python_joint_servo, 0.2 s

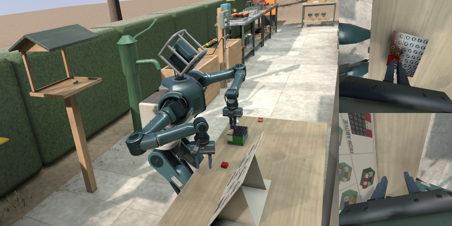R joints 116 114 -107 135 -93 101 -76, 234 -425 136, 1 0 -100, -99 -14 -1, 46. L joints 97 32 -103 129 -91 79 -3, 307 81 101, 0 -1 -100, 99 -16 1, 9. Torso joints 300. Base. Camera 527 -1619 917, -32 87 -38, 95 30 -10
right.servo_j([2.022, 1.991, -1.870, 2.363, -1.617, 1.771, -1.322])
right.gripper.move(0.046)
left.servo_j([1.696, 0.564, -1.792, 2.256, -1.589, 1.377, -0.047])
left.gripper.move(0.009)
torso.move(0.300)
base.move(0.000, 0.000, 0.000)

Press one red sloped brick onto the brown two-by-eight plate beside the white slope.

right.servo_j([2.024, 1.988, -1.865, 2.363, -1.611, 1.777, -1.319])
left.servo_j([1.693, 0.566, -1.795, 2.254, -1.588, 1.376, -0.050])
left.gripper.move(0.000)
torso.move(0.299)
